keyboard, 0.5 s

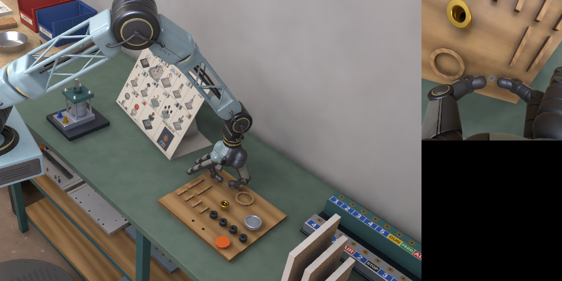R 167 1165 1271, 0 100 0, -89 0 46, 20, tips 0 -23 158, 30 125 157, 0 20 160, -30 125 157. Camera 1187, 6 61 79, 100 -10 0

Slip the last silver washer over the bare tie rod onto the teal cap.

> a1 f9
